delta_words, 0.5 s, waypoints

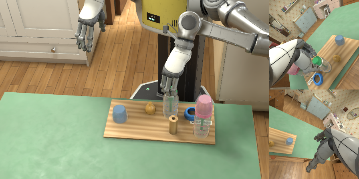R -174 829 1126, 0 100 0, -47 0 -88, 104, tips 9 -10 133, 25 112 135, 7 113 135, -11 113 131. L 87 956 996, 0 100 -2, 47 2 88, 37, tips 14 -24 135, 25 -77 135, 6 -78 136, -11 -77 131. Camera 1106, -3 70 72, 100 4 0

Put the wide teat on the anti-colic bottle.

R right 0 tipaway 0 L left 7 up 10 away 2 ccw 2 open 14t499508500i500492500m500493500r500492500
